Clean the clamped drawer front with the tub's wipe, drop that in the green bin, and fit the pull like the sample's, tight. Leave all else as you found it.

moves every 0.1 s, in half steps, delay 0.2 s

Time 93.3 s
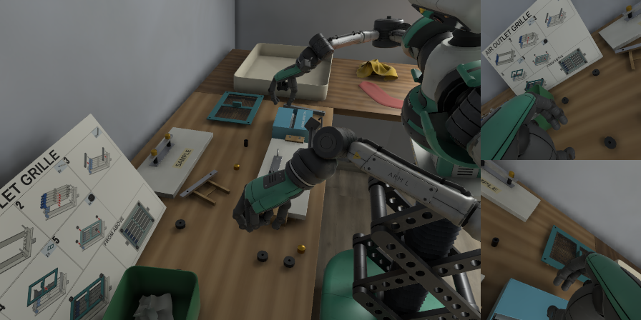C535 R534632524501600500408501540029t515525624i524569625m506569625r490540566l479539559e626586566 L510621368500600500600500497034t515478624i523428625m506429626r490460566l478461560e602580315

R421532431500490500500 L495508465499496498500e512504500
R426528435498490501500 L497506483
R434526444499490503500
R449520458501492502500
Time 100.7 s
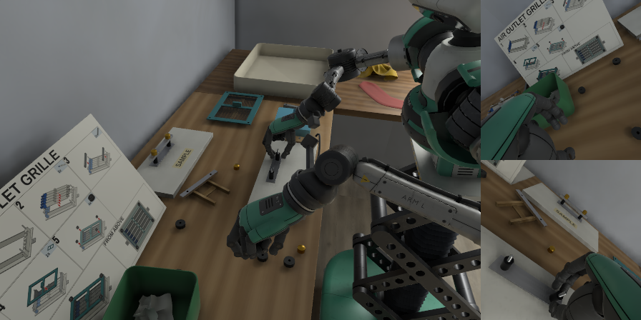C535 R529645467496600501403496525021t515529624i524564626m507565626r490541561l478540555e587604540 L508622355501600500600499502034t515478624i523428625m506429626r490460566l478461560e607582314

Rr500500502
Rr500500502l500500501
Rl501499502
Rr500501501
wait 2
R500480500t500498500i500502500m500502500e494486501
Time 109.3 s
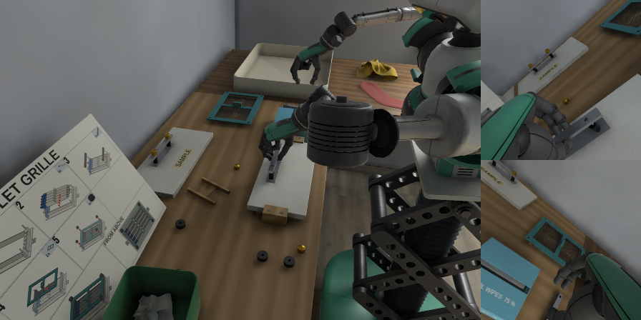C535 R557620545500600500403500525034t514523624i524571626m507572626r490540566l479539560e663566562 L525641457497600501596503471010t515466624i524441625m506441626r490457556l478458551e537568368

hold
hold
L500508500
L500516500t500491497i499505498m500504498
L502514499t500497499i500502499m500501499
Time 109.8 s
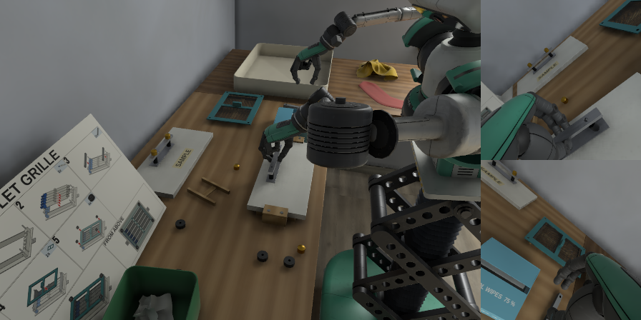C535 R557620545500600500403500525034t514523624i524571626m507572626r490540566l479539560e663566562 L525642457497600501596504471010t515466624i524441625m506441626r490457556l478458551e537569368

L500506500t500501500i500499500m500499500
Lt500501500i500498500m500499500
Lt500502500i500498500m500498500
Lt500502500i500497500m500497500
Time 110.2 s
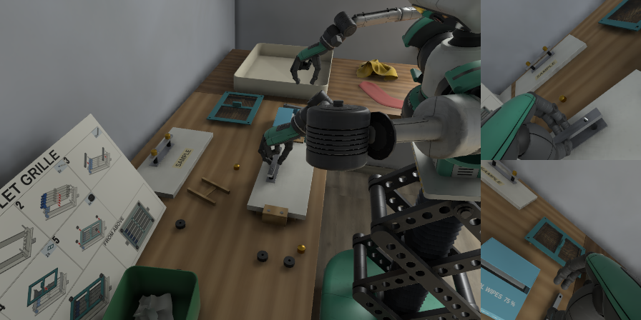C535 R557620545500600500403500525034t514523624i524571626m507572626r490540566l479539560e663566562 L525645457497600501596503471013t515467624i524440625m506440626r490457556l478458551e537570368

Lt500505500i500495500m500494500r500501501l500501501
Lt500507500i500492500m500492500r500501502
Li500494500r500502506l500501504
Lr500501504
Lr500503504l501501506
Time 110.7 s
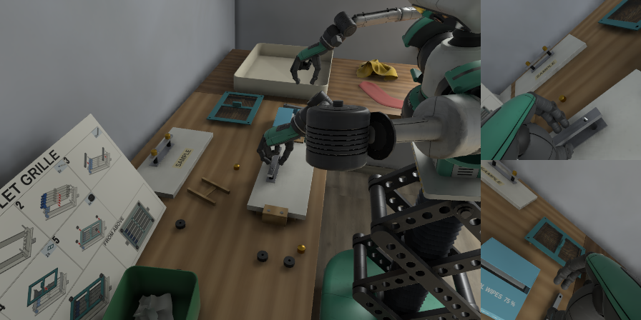C535 R557620545500600500403500525034t514523624i524571626m507572626r490540566l479539560e663566562 L525645457497600501596503471023t515472624i524434625m506434625r490458557l478459551e537570368

Lr500501505
Ll501501504
hold
hold
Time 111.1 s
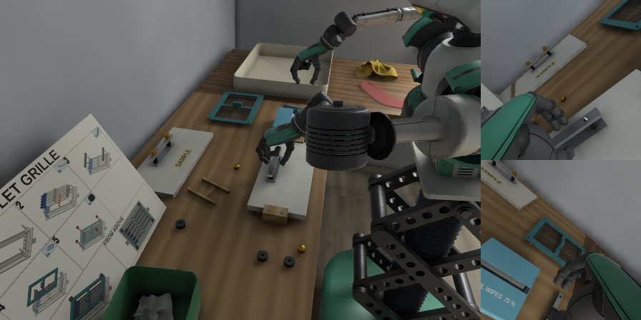C535 R557620545500600500403500525034t514523624i524571626m507572626r490540566l479539560e663566562 L525645457497600501596503471030t515475624i524431625m506431625r490461563l479461558e537570368

L500482500t500502500i500499500m500499500
L497466499499500498500
L489460504i500499500
L477466509e501478502
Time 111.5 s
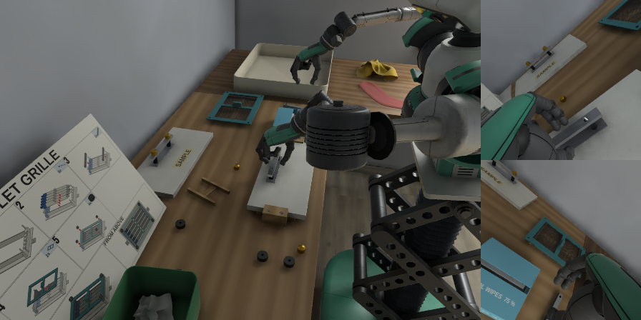C535 R557620545500600500403500525034t514523624i524571626m507572626r490540566l479539560e663566562 L525644457497600501596503471030t515476624i524430625m506430626r490460566l479461560e537570368

L460478515499498498500e498484513
L445494521501498497500e497496514
L429512526501498497500e494508525
R500500500 L423524528501498497500e492514533
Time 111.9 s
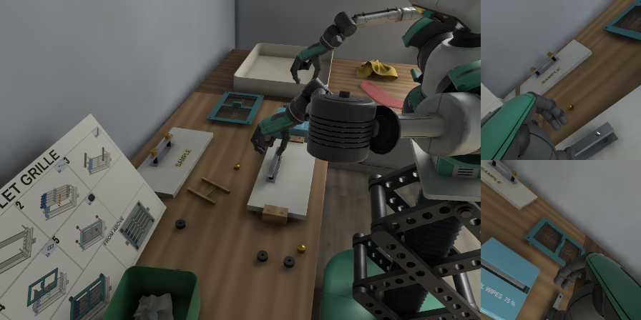C535 R557620545500600500403500525034t514523624i524571626m507572626r490540566l479539560e663566562 L520637459498600500596502471033t515477624i524429625m506430626r490460566l479461560e537566368

L427532526
L437532524499500498500
L455526518
L471518510
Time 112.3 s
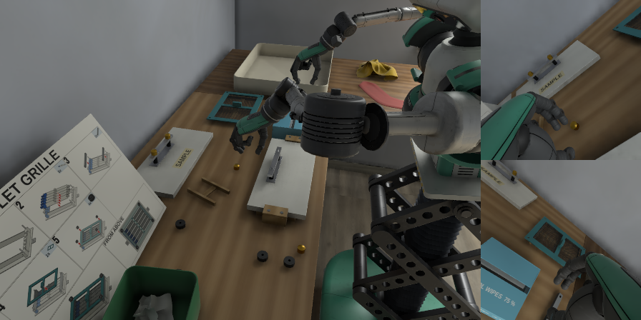C535 R557620545500600500403500525034t514523624i524571626m507572626r490540566l479539560e663566562 L505641464500600500596500473033t515477624i524429625m506430626r490460566l479461560e536569375

L486508504
hold
hold
L500500500502498499500
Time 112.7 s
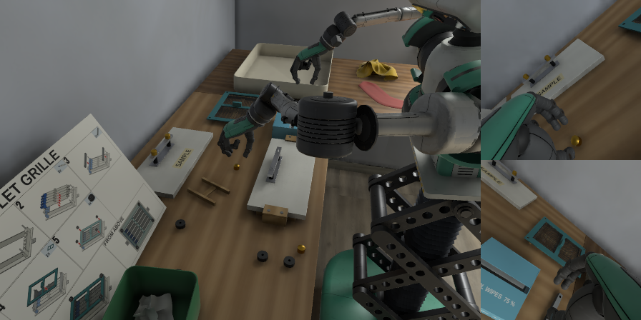C535 R557620545500600500403500525034t514523624i524571626m507572626r490540566l479539560e663566562 L498646467501600499596499472033t515477624i524429625m506430626r490460566l479461560e535572379

hold
L500500500500500500500
L500502500t500497500i500503500m500503500
L502516499t501496500i500502500m500502500
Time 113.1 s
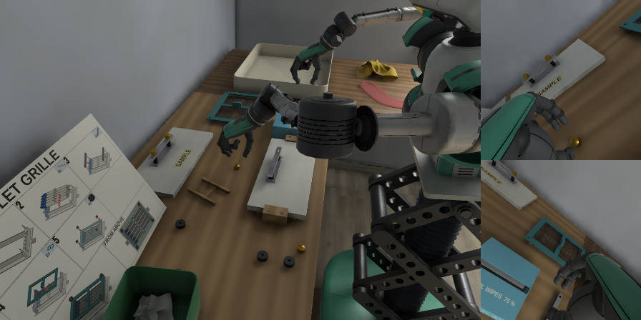C535 R557620546500600500403500525034t514523624i524571626m507572626r490540566l479539560e663566562 L498646467501600500596499473033t515477624i524429625m506430626r490460566l479461560e535572378

L501532497t501492499i500504500m500504499r500499498l500500498
L501540497t500499500i500501500m500501500r500500501l500499500e499514505
L500540500r500500501l500500501e499514510
L501532502l500500501
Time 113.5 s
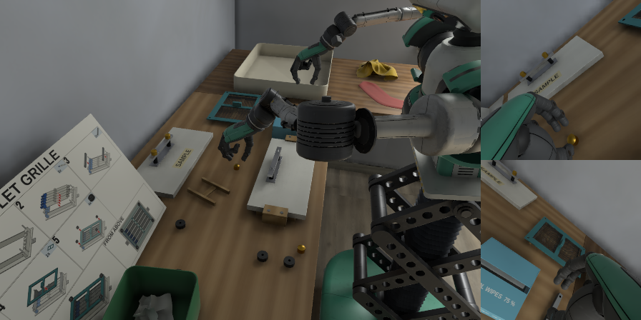C535 R557620545500600500403500525034t514523624i524571626m507572626r490540566l479539560e663566562 L498650466501600500596499473024t515472624i524433625m506433625r490460565l479461559e535574379

L500522500
L502512499
hold
hold
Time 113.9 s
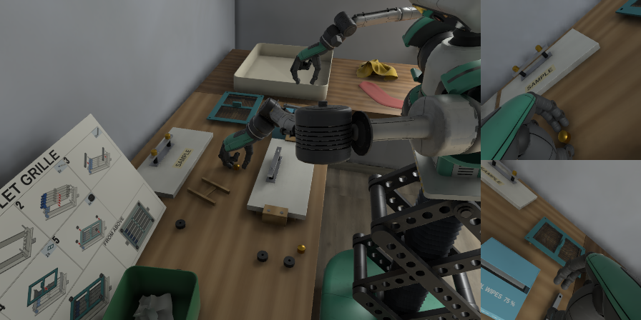C535 R557620546500600500403500525034t514523624i524571626m507572626r490540566l479539560e663566562 L498656466501600500596499473026t515474624i524432625m506433625r490460566l479461560e535576380

Lt500497500i500503500m500503500
Lt500495500i500505500m500505500
Lt500495500i500505500m500505500
Lt500496500i500505500m500505500
Lt500496500i500505500m500506500
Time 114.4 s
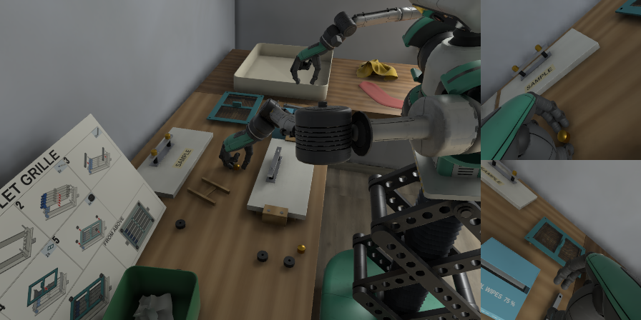C535 R557620545500600500403500525034t514523624i524571626m507572626r490540566l479539560e663566562 L498657466501600500596499473021t515471624i524435625m506435626r490460566l479461560e535577380

Lt500496500i500505500m500506500
Lt500501500i500506500m500500499
Li500506500
Li500506500
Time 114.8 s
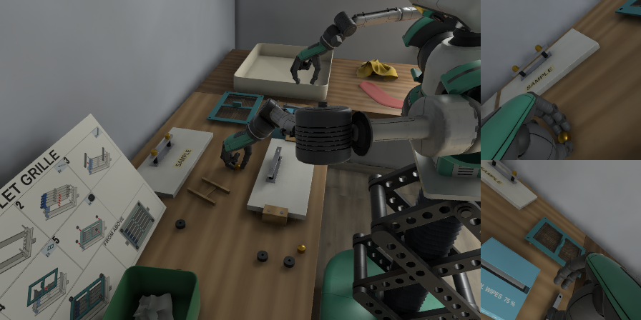C535 R557620545500600500403500525034t514523624i524571626m507572626r490540566l479539560e663566562 L498656466501600500596499473012t515468625i524441626m506440626r490460566l479461560e535577380

Lt500494499i499501499m500503499
Lt501490498i499501499m500504499r500500498l500500498
Lt500493499r500500497
Li499503499m500504499r500500497l501500497
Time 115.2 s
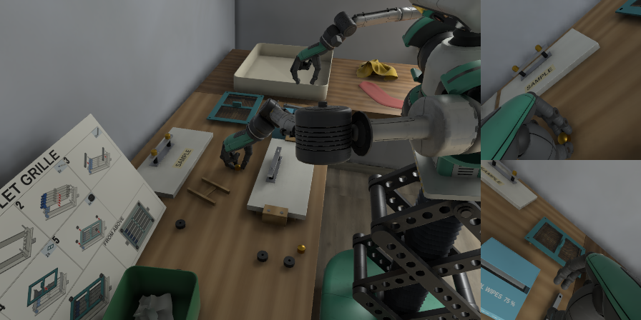C535 R557620545500600500403500525034t514523624i524571626m507572626r490540566l479539560e663566562 L498656466501600500596499473011t515469625i524447626m506440625r490460566l479461560e535577380

Lt500494498i499504498m500505498r500500497
Lt500493498r500500497l501499498
Lm500505498r500500497l500500498
Lt500492498i500502499r500500497l500500498
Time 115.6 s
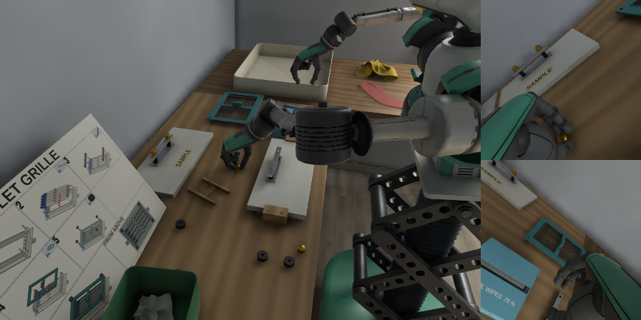C535 R557620545500600500403500525034t514523624i524571626m507572626r490540566l479539560e663566562 L498656466501600500596499473009t515468625i523446625m506440625r490460563l479461557e535577380

L500496500r500499498l500500498
L502480496m500505498r500499498l500499498
L510462489m500506498
L527450475t500491498r500499498l500499498
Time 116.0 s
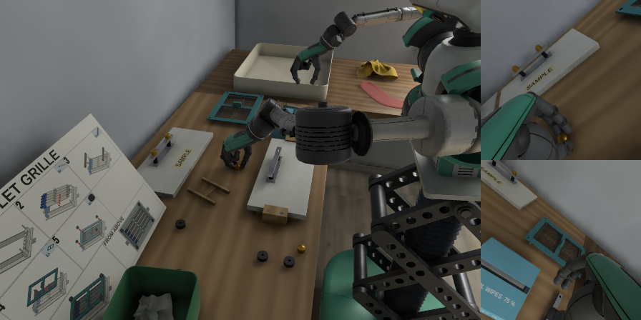C535 R557620545500600500403500525034t514523624i524571626m507572626r490540566l479539560e663566562 L498656466501600500596499473009t515468625i524446625m506440625r490460559l479460554e535577380

L545448459e508466448
L558446442t500491497r499499499l500499499e515464432
L569448433t500490497i499503499m499507497r499499499e522468424
L569454433e527474428
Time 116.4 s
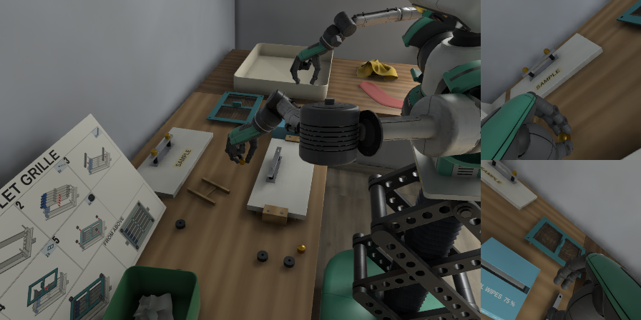C535 R557620546500600500403500525034t514523624i524571626m507572626r490540566l479539560e663566562 L503647462501600500596499473009t515467625i524446625m506440626r490459557l478459552e536571373

L564462440r500499499
L549472454t499490497
L534484468
L516492484
